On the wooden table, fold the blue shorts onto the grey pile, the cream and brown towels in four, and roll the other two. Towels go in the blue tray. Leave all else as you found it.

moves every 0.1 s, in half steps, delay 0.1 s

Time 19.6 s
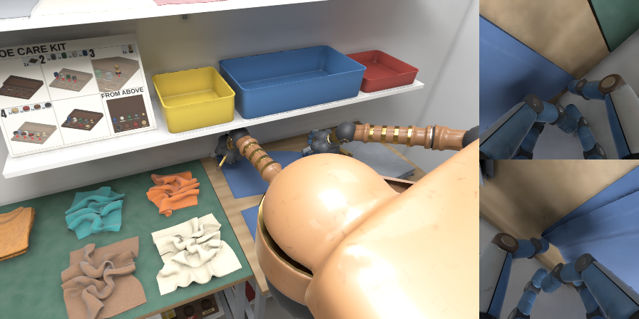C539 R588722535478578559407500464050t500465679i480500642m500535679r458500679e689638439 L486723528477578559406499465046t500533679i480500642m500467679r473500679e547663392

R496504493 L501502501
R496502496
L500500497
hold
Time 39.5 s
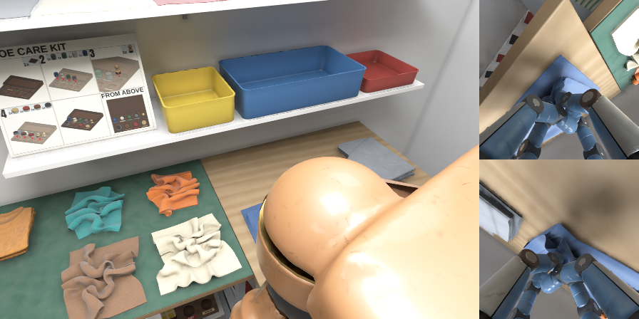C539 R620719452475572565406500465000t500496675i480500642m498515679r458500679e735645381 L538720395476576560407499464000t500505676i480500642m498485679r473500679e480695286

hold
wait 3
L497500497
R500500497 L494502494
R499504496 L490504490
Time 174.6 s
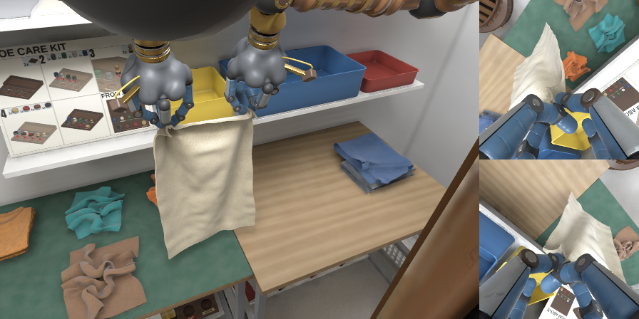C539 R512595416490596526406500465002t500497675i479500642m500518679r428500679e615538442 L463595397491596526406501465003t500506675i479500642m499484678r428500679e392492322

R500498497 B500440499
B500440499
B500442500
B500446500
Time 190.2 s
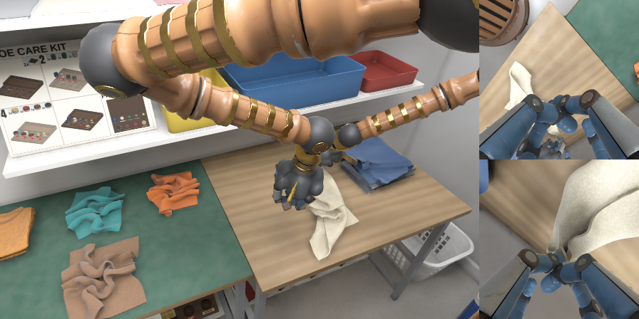C539 R579705501478579557407500465002t500497675i479500642m500518679r428500679e673582439 L539667402493598520406500465000t500501672i479500642m500487677r428500679e457547362

R501538499e492542500 L503538497e501540504
R501536499e493540501 L503538497e501540504
R501530499e499536504 L501530499e500536503
R501516499e500524506 L501516499e499522504
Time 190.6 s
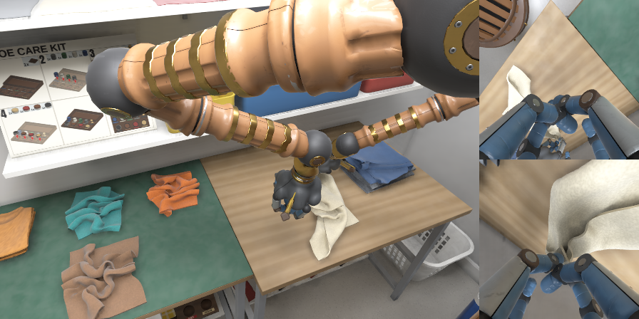C539 R579714501478579557407500465002t500497675i479500642m500518679r428500679e673591439 L539676401493598520406500465000t500501672i479500642m500487677r428500679e457556362

L501504499e500504506
Le503500503
hold
hold
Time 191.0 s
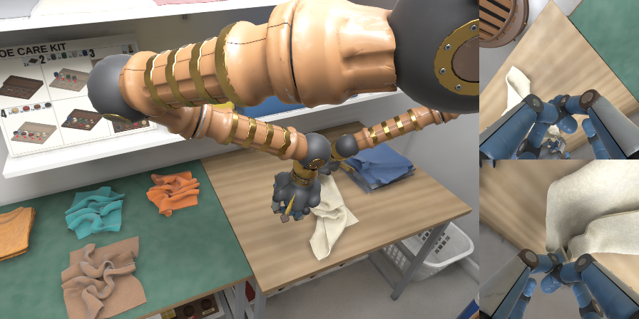C539 R579715501478579557407500465002t500497675i479500642m500518679r428500679e674594440 L539677402493598520406500465000t500501672i479500642m500487677r428500679e457558362

Rt500502499m500491495
Rt500491500m500507500
hold
Rt500491500
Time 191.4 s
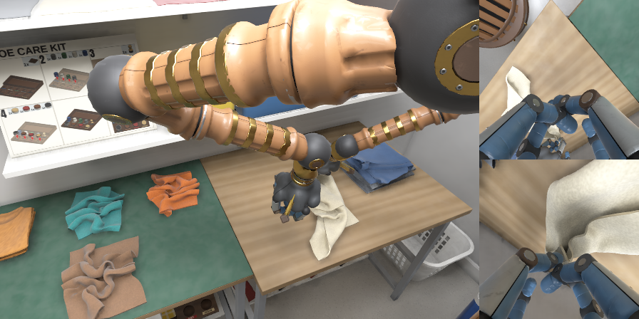C539 R579715501478579557407500465007t500493674i479500642m500520678r428500679e674594440 L539677402493598520406500465000t500501672i479500642m500487677r428500679e457558362

Rt500490500m500507500
Rt500489500m500507500
Rt500487502m500507500
Rt500484503m500507499
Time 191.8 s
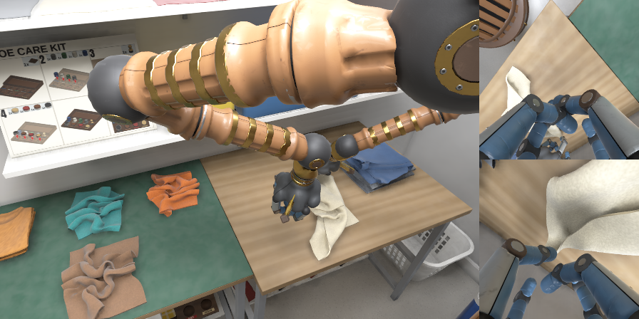C539 R579715501478579557407500465029t500480674i479500642m500529678r428500679e674594440 L539677402493598520406500465000t500501672i479500642m500487677r428500679e457558362

Rt500482504m500508500
Rt500485503m500509501
Rm500509501
hold
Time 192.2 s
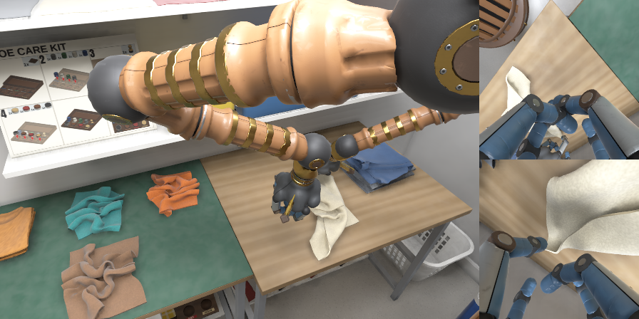C539 R579715501478579557407500465058t500460679i479500642m500538679r428500679e674594440 L539677402493598520406500465000t500501672i479500642m500487677r428500679e457558362

hold
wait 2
R503498497
hold
hold
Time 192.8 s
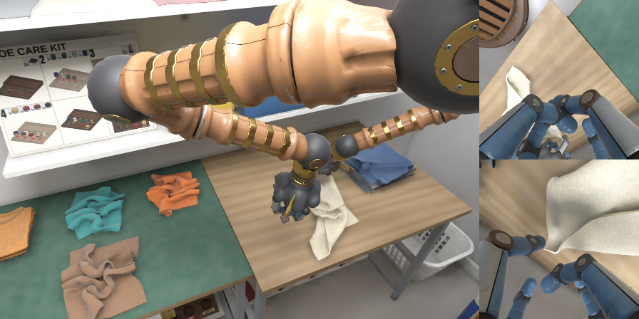C539 R579715501478579557407500464065t500458679i479500642m500542679r428500679e674594440 L539677402493598520406500465000t500501672i479500642m500487677r428500679e457558362

hold
Lt500509500m500493500
hold
Lt500510500
Lt500514503m500493500
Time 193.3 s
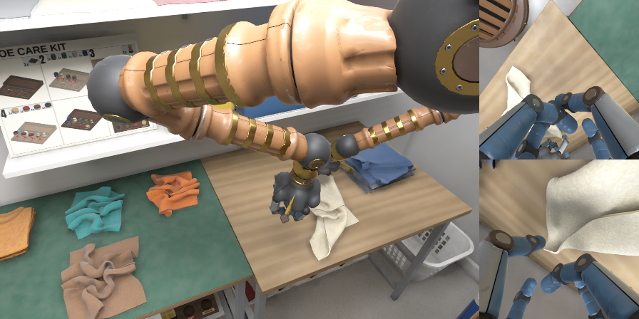C539 R579715501478579557407500464065t500458679i479500642m500542679r428500679e674594440 L539677402493598520406500465003t500507672i479500642m500484676r428500679e457558361

Lt500516504m500493500
Lt500518505m500492500
Lt500516504m500490502
Lt500510503m500490502
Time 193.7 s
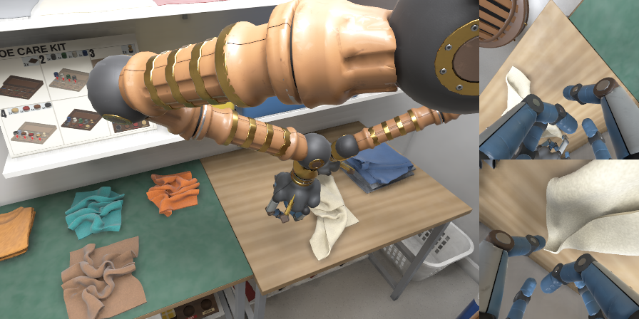C539 R579715501478579557407500465065t500458679i479500642m500542679r428500679e674594440 L539677402493598520406500465030t500525676i479500642m500476676r428500679e457558361

Lm500492502
hold
hold
R516470479
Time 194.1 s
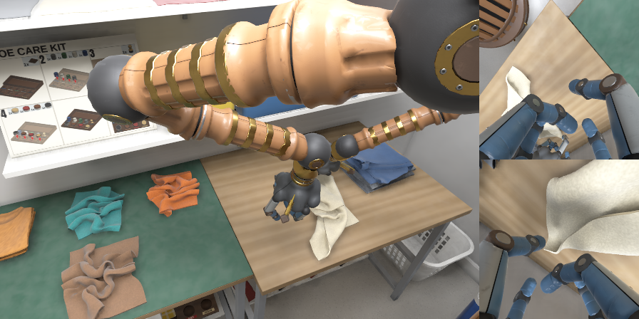C539 R579715501478579557407500465065t500458679i479500642m500542679r428500679e674594440 L539677402493598520406500465049t500535679i479500642m500466679r428500679e457558361

R529440458
R535430452
R535436450e555474508
R537450447494502497500e547470510
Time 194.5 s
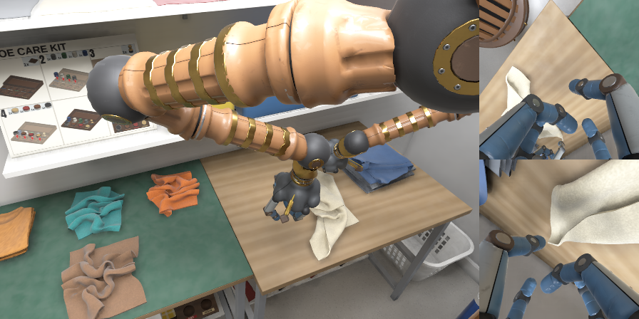C539 R584704494478579557407500464065t500458679i479500642m500543679r428500679e686591440 L539677402493598520406501465050t500535679i479500642m500465679r428500679e457558361

R540464444489502494500
R542470440485500493500
R543470438482500493500
R545470437482500493500
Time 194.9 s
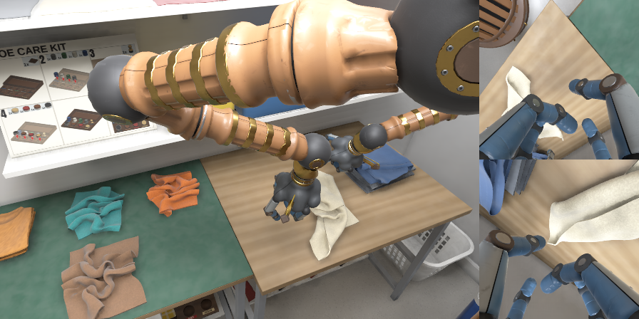C539 R593695482481583552406500465065t500458679i479500642m500543679r428500679e697584442 L539677402493598520406500465050t500535679i479500642m500465679r428500679e457558361

R543470438483500494500
R545470440483500494500e530462510
R543470438482500493500
R543470438483500491500
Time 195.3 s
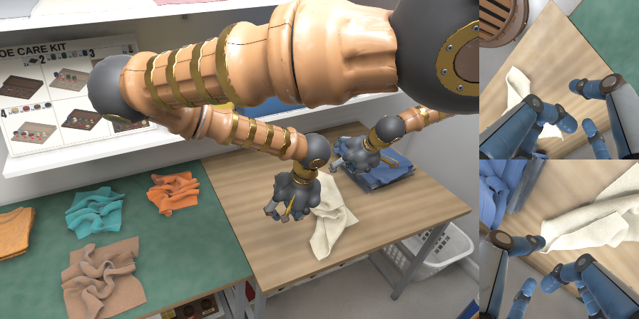C539 R603689468484590541406500465065t500458679i479500642m500543679r428500679e706577443 L539677402493598520406500465050t500535679i479500642m500465679r428500679e457558361

R543470438485500493500
R543470438483500494500
R543470438482500493500
R545470437482500493500
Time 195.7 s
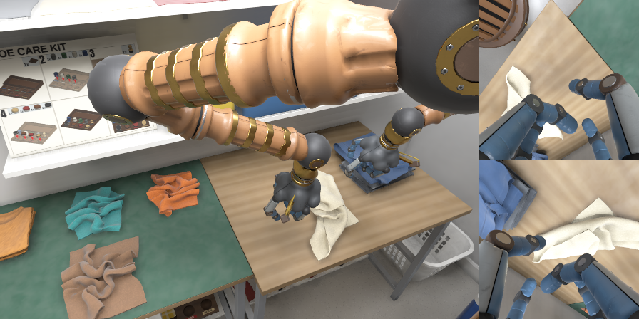C539 R612682454488595530406500465065t500458679i479500642m500543679r428500679e714570443 L539677402493598520406500465050t500535679i479500642m500465679r428500679e457558362

R540472441485500493500
R524482465490500496500
R507494487
hold
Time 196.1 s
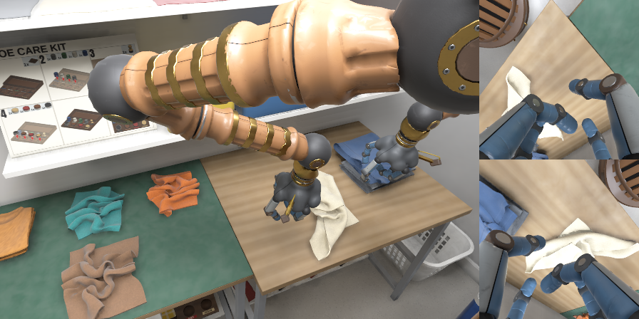C539 R620677443492597521406500465065t500458679i479500642m500543679r428500679e719565442 L539677401493598520406500465050t500535679i479500642m500465679r428500679e457558362

hold
hold
hold
Lt500495500m500505500
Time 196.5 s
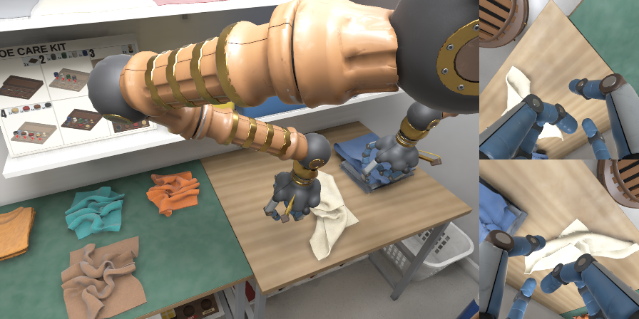C539 R620677443493598520406500465065t500458679i479500642m500543679r428500679e719565442 L539677402493598520406500465050t500535679i479500642m500465679r428500679e457558362

hold
hold
hold
hold
hold
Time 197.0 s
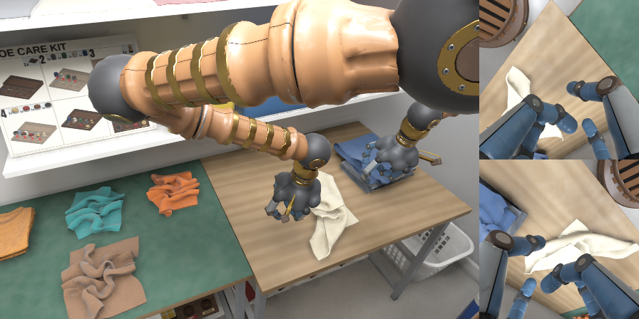C539 R620677443493598520406500465065t500458679i479500642m500543679r428500679e719564442 L539677402493598520406500465040t500530679i479500642m500470679r428500679e457558362

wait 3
Rt500510500m500492501
hold
Rm500491500
hold
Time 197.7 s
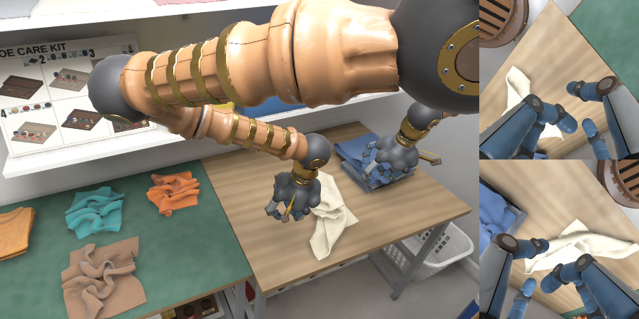C539 R620677443493598520406500465050t500466679i479500642m500536680r428500679e719564442 L539677402493598520406500465040t500530679i479500642m500470679r428500679e457558362

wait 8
R500500497
hold
hold
hold
R503502500 L523524497
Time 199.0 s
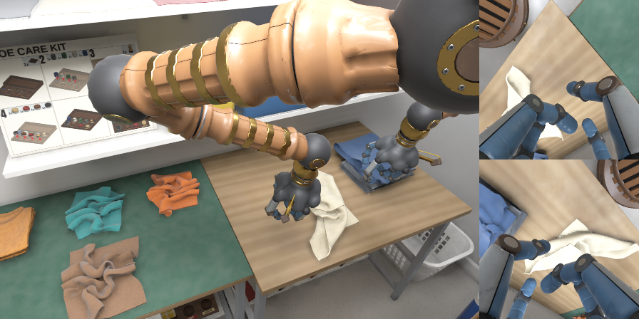C539 R620677443493598520406500465045t500468679i479500642m500533679r428500679e719565442 L539677402493598520406500465040t500530679i479500642m500470679r428500679e457558362

R506504500 L547548499501500501500
R508506500 L557556501
R510506502 L557554501
R508506500 L555554499501500501500
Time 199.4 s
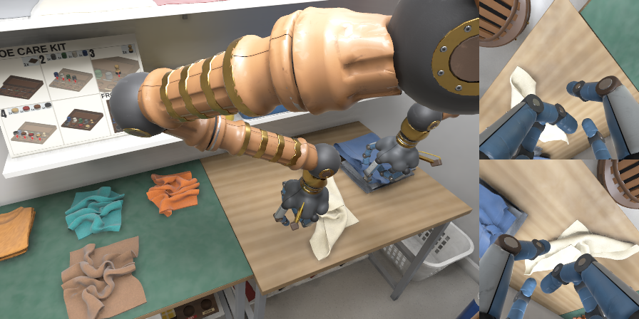C539 R621678443493598520406500465045t500468679i479500642m500533679r428500679e720565442 L547686402492598520406500465040t500530679i479500642m500470679r428500679e463569365

R507506499 L554554501
R506506500 L552554499503500500500
R506506500 L552552499
R506506500 L554554498503500500500
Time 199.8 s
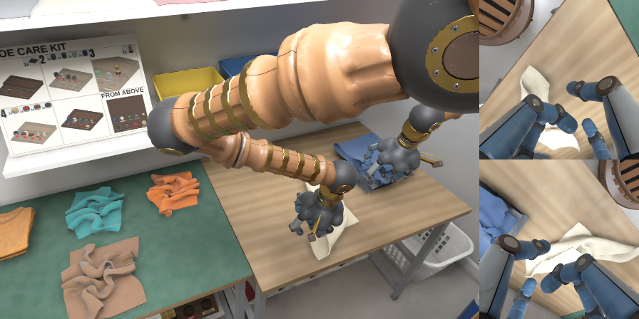C539 R623680444493598520406500465045t500468679i479500642m500533679r428500679e721565441 L559698403492597521406499465040t500530679i479500642m500470679r428500679e475582369

R507506499 L554554501e558548513
R507506499 L554554501
R506506500 L550550499503500500500
L531540498
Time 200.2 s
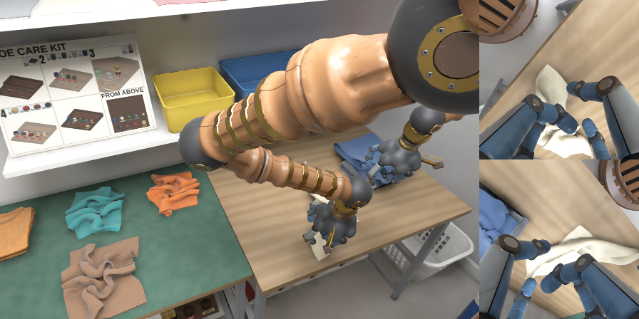C539 R625682444493598520406500465045t500468679i479500642m500533679r428500679e722565440 L572711403491597521406499465040t500530679i479500642m500470679r428500679e488593371

L509532497
L497528497
L497528497
R499498499 L499526499
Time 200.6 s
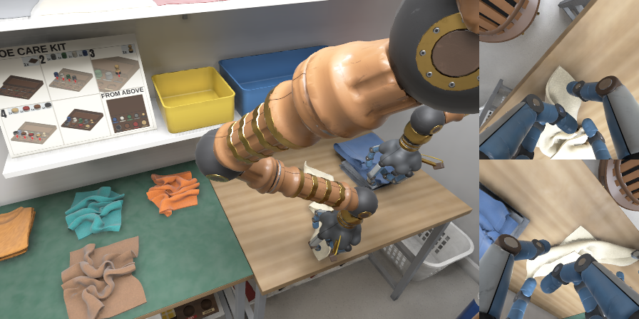C539 R625682444493598520406500465045t500468679i479500642m500533679r428500679e722565440 L576719403491597522406499465040t500530679i479500642m500470679r428500679e494599370

L499524499
L500514497
hold
hold
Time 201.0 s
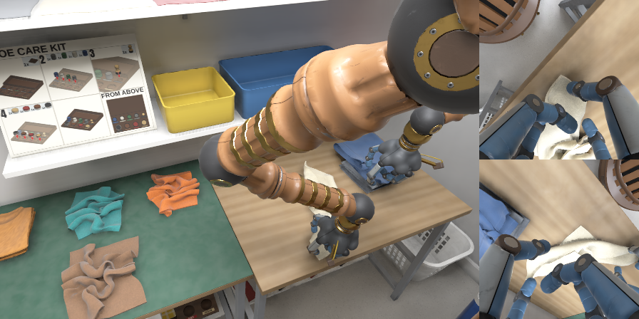C539 R625682445493598520406500465045t500468679i479500642m500533679r428500679e722565440 L575725404491597522406499465040t500530679i479500642m500470679r428500679e496601369

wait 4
R499498496
hold
hold
hold
L500502497
hold
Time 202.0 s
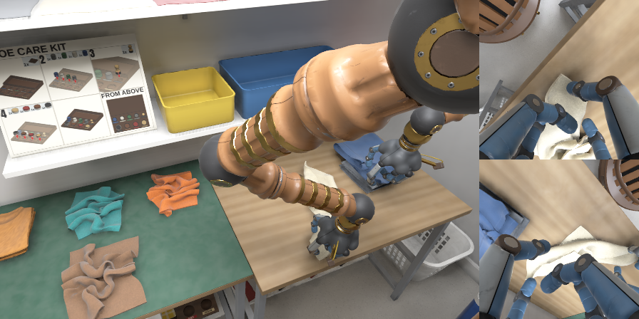C539 R625682444493598520406500465045t500468679i479500642m500533679r428500679e722565440 L576724404491597522406500465040t500530679i479500642m500470679r428500679e496601369

L499502499
hold
hold
hold
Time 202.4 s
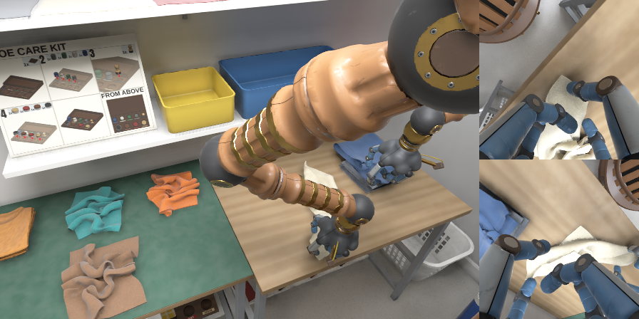C539 R625682444493598520406500465045t500468679i479500642m500533679r428500679e722565440 L576725404491597522406500465040t500530679i479500642m500470679r428500679e496601369

hold
hold
L497498497
hold
L497500497
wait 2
L500500497
L500502497
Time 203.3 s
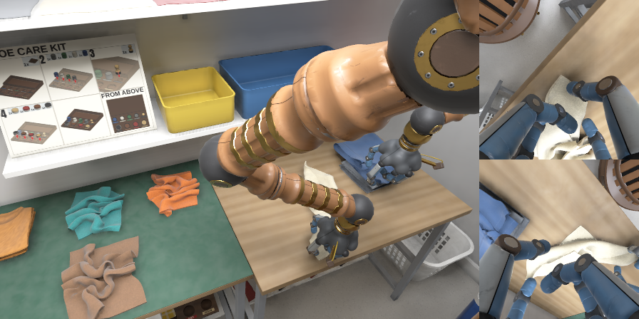C539 R625682444493598520406500465045t500468679i479500642m500533679r428500679e722565440 L575725403491597522406500465040t500530679i479500642m500470679r428500679e496601369

hold
hold
hold
L499502499
L499504499
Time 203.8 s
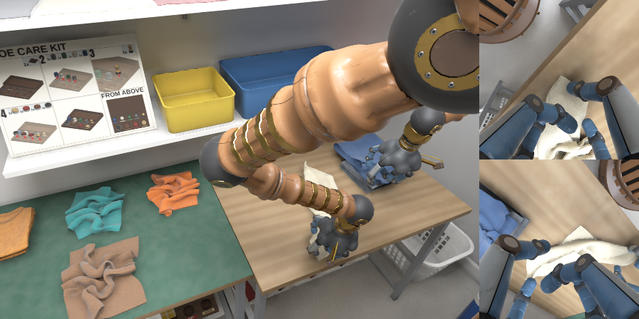C539 R625682444493598520406500465045t500468679i479500642m500533679r428500679e722565440 L575726403491597522406500465040t500530679i479500642m500470679r428500679e496601369

hold
hold
L497502497
L497504497
hold
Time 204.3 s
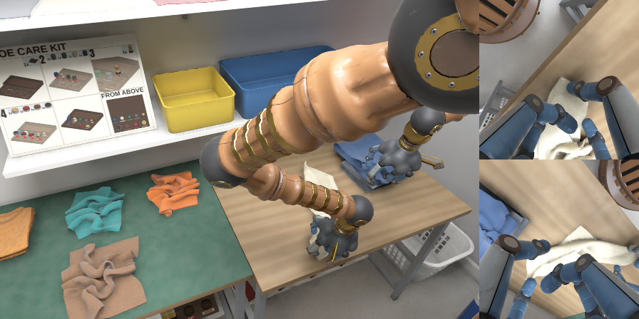C539 R625682444493598520406500465045t500468679i479500642m500533679r428500679e722565440 L575726403491597523406500465040t500530679i479500642m499471678r428500679e496601369

hold
Lt500490500m501507500
hold
Lm501507500
Lm501505501
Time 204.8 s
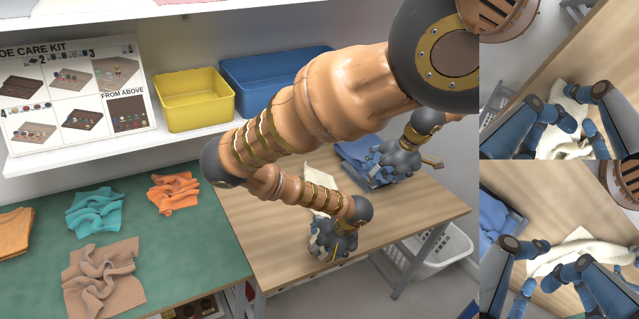C539 R625682444493598520406500465045t500468679i479500642m500533679r428500679e722565440 L575726403491597523406500465026t500521679i479500642m499476678r428500679e496601369

hold
hold
hold
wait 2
Lt500484494m501513494
